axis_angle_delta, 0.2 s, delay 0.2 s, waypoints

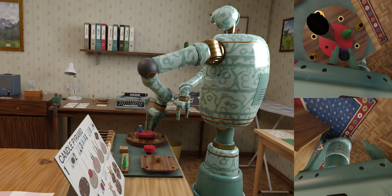R 370 -173 85, 0 1 -100, 0 -100 -1, 110. L 328 244 102, 34 -2 -94, -5 -100 0, 22. Base. Camera -486 1351 483, 61 -78 -15, -78 -62 5

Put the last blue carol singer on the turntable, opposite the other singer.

right position: 0.0 0.0 0.0; rotation: -0.32 0.91 0.26 0.1
left position: 0.0 -0.1 -0.9; rotation: 0.28 0.96 0.00 0.5; gripper: 0.0
